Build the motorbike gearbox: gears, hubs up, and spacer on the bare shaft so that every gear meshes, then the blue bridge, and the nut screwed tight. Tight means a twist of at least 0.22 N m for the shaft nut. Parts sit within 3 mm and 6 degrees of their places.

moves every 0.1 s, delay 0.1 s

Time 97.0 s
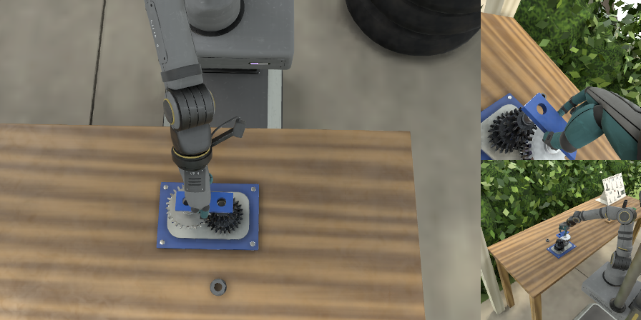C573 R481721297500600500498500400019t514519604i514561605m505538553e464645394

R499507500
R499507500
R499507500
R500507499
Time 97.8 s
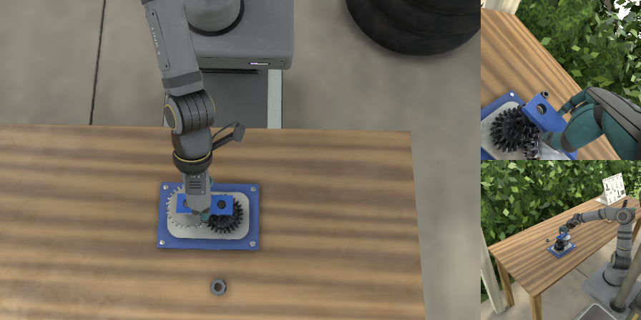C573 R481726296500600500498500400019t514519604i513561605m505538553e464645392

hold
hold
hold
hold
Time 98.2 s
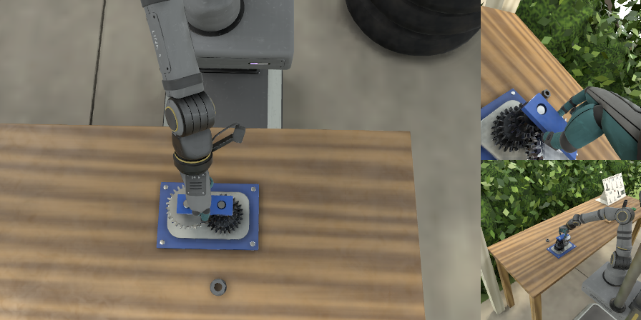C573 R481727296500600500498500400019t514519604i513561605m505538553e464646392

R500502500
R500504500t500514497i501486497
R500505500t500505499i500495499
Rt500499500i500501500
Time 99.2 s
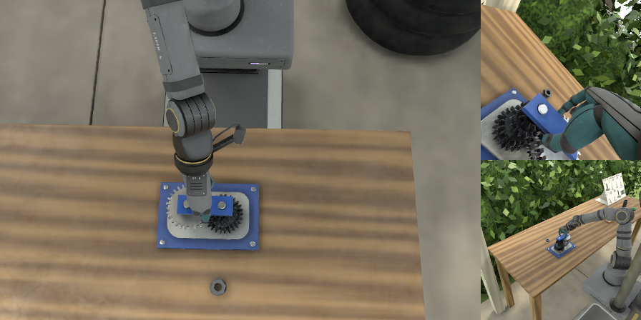C573 R481728297500600500498500400026t514514604i513566605m505538553e464646391

Rm500500505
Rm500500505
hold
Rm500500503
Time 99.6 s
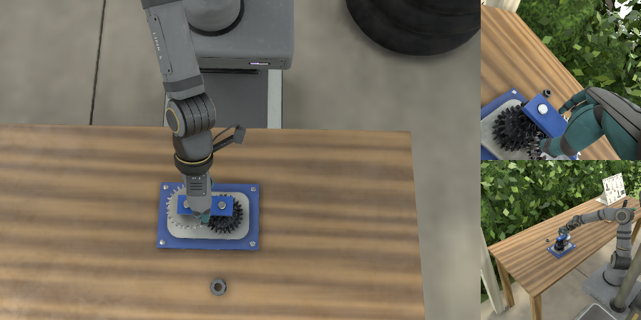C573 R481728297500600500498500400032t513509604i513570605m505537560e464646391

hold
Rm500500501
R499492499
R499483499t500502500i500499500
R501476493500502500500i500498500
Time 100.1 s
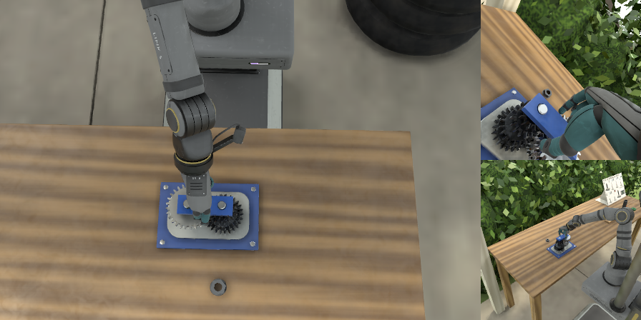C573 R481727296500600500498500400032t513509604i513570605m505537562e464645392

R503476485500505500500t500508500i501493500m500500499
R507482470500509500500t499502500i500497500m500500501
R509491458500513500500t500506500i501494500m500500499
R511505452500516500500t500498500i500501500m500500501e504523453
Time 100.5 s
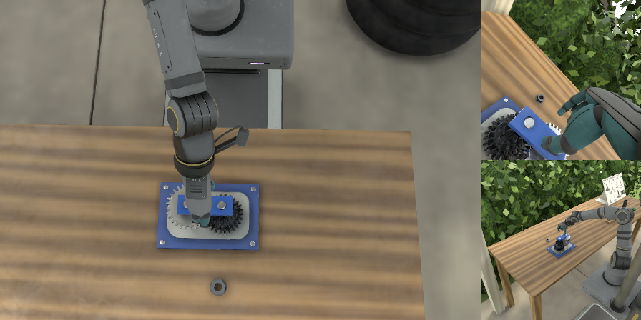C573 R483720290500600500491500400025t513514604i513565605m505537562e465647387

R510519454500518501500e508527451
R509533460499519501500e512530452
R508544465499519501500
R507550468499518500500
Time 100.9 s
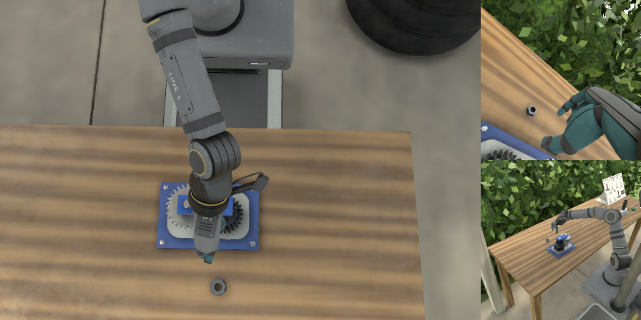C573 R486726275500600501471501404027t513512604i513566605m505537563e468657370

R506551470499518500500
R505544474499515501500
R504534481499512501500
R503521488
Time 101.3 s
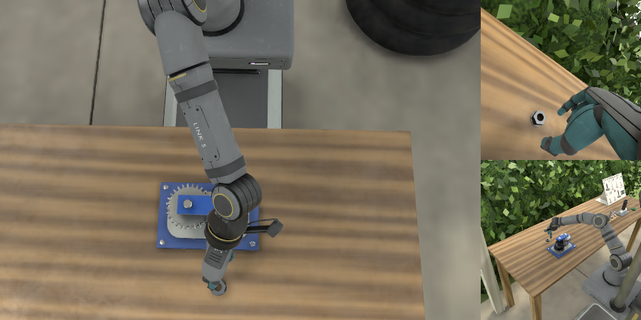C573 R488742266500600501453501412027t513512604i513566605m505537563e474669358

R501510494499504500500
hold
R500501500
hold
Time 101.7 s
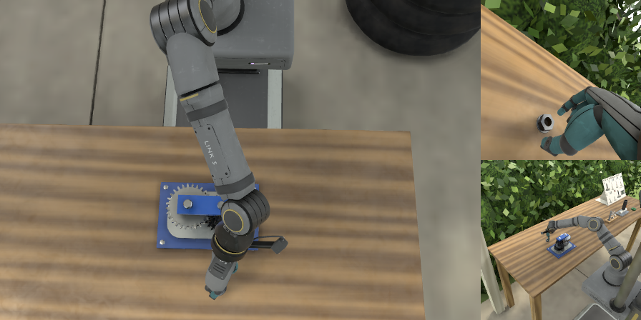C573 R489746263499600500448500414027t513512604i513566605m505537563e476672357

hold
R498501499500503500500
R498503498500506500500
R497504497500508500500
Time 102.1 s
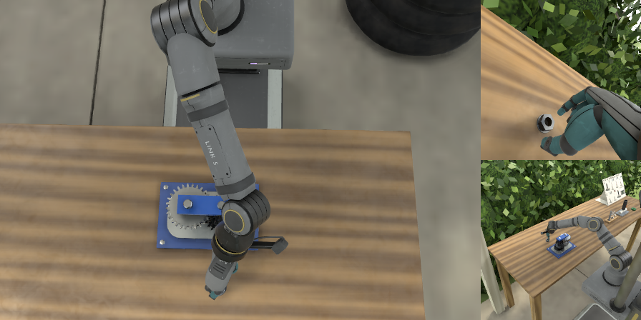C573 R489747263499600500446500416027t513512604i513566605m505537563e476673356

R497505497499509500500
R497505496499510500500
R497505496500510500500
R497504496500510500500
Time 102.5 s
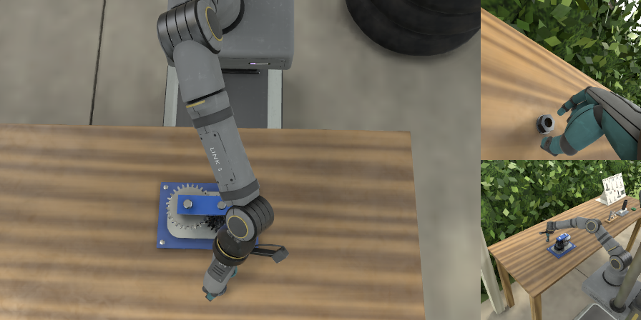C573 R488749262500600500437500422027t513512604i513566605m505537563e479676354

R497505497500510500500
R496505496500510500500
R497505496500510500500
R498507497500508500500
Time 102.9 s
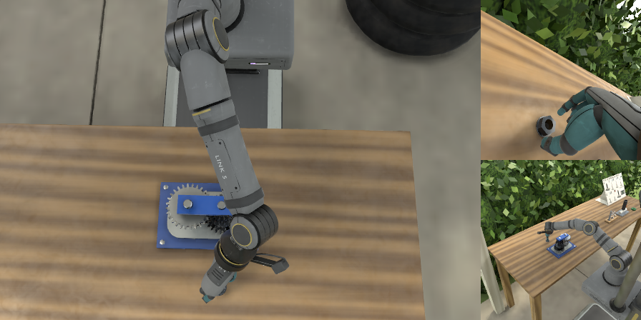C573 R487751261500600500428500430027t513512604i513566605m505537563e481680352

R499509498499506500500
R499511499
R499511500
R499509500
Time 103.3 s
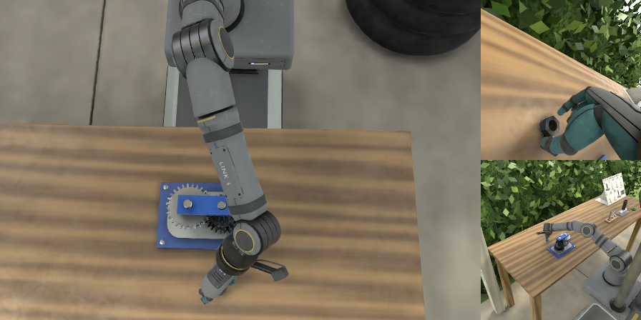C573 R487754260500600499425499434027t513512604i513566605m505537563e483683351

hold
hold
Rt500503500i500497500
Rt500505500i500495500
Rt500505500
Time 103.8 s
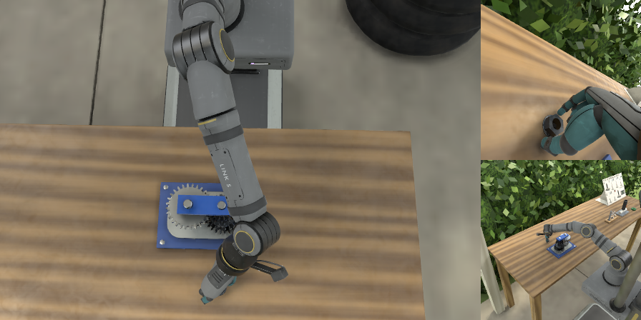C573 R487755260499600499425499434026t513513604i513565606m505537563e483684351

Rt500505500i500495500
Rt500504500i500495500
Rt500504500i500495500
R499500500t500504500i500494500
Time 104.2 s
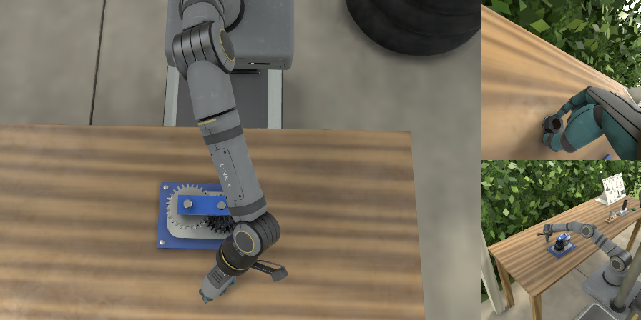C573 R487755260500600499425499434017t513518604i513559606m505537563e483684351

Rt500504500i500494500
Rt499500500i500498500
Rt500505499i500494498m500500499
Rt500511497i501489496m500500497
Rt501515496i502487495
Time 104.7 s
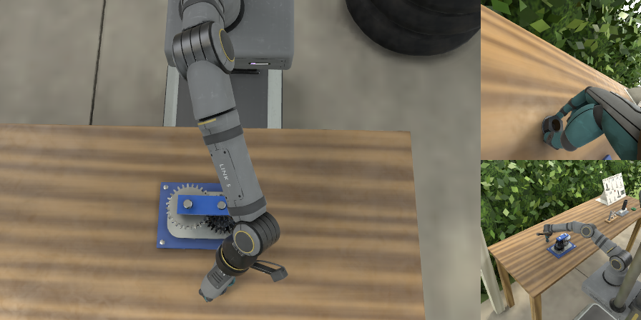C573 R487755260500600499425499434014t513520605i513556605m505537562e483684351

Ri502488496m500500497
Ri502487496m500500497
hold
Rm500500497
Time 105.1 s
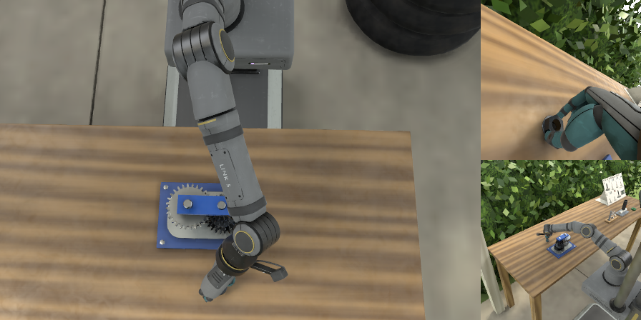C573 R487755260500600499425499434013t513521604i513555605m506537558e483684351

hold
hold
Rm500500498
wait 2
R500497501m500500498
R500495501
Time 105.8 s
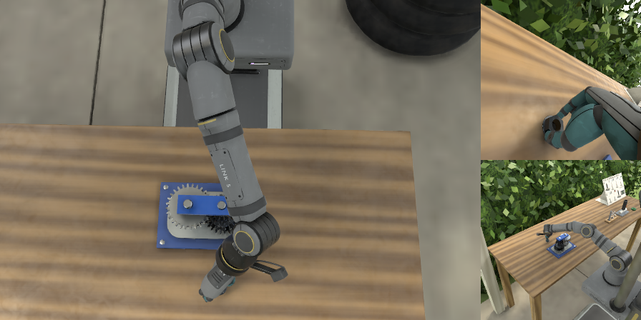C573 R487755260500600499425499434013t513521604i513555605m506537554e483684351

R500491501
R499486500
R499478501
R499471502501498500500
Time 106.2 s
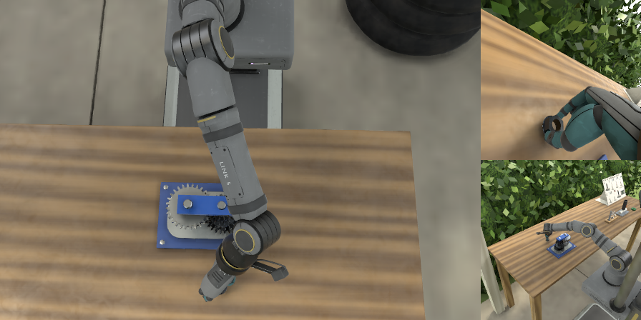C573 R487751260500600499425499434013t513521604i513555605m506537553e483682352

R497466505501493500500e488478510
R496466509500488500500
R494468513500483500500
R494472515500480500500
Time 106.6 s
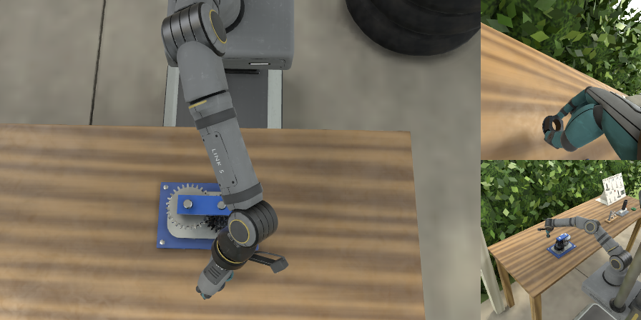C573 R486740262499600499433499426013t513521604i513555605m506537553e478673356

R494475517500478500500
R494476517500478500500
R493475517500478500500
R493475517501477500500
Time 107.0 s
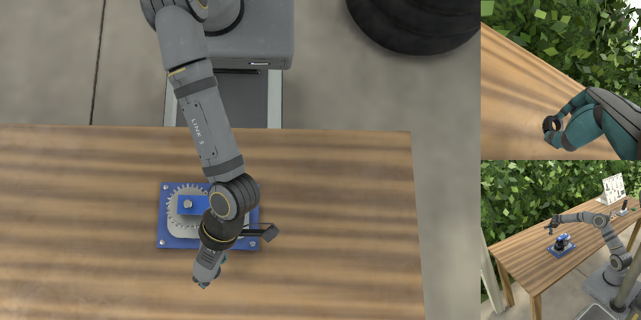C573 R484732268499600499454499411013t513521604i513555605m506537553e471662365

R493475517501477500500
R494476517500477499500
R493477517500478499500
R493479518500478499500
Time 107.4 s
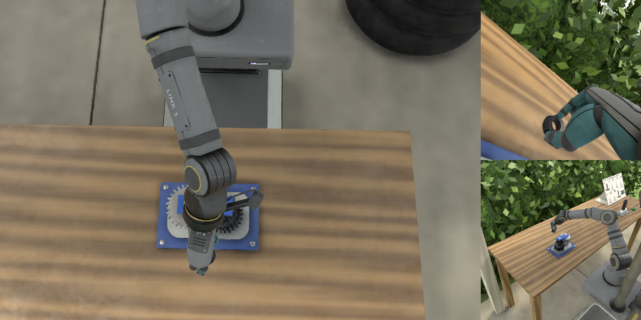C573 R482724274500600499479499402013t513521604i513555605m506537553e465656373

R492483519501478500500e475494522
R492487521501478500500
R491491522501477500500
R491495524500477500500
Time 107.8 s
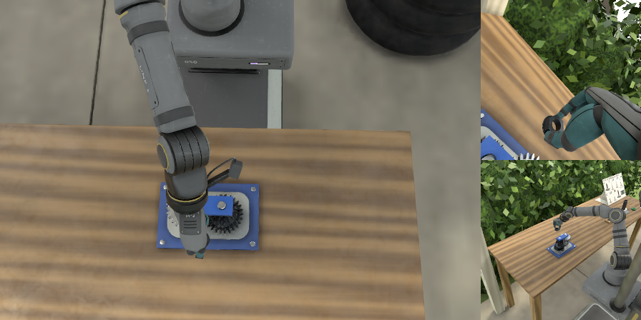C573 R479719281499600500505500400013t513521604i513555605m506537553e456654381

R490499525500477499500
R490502527501478499500
R489503527501478499500
R490503526501479500500
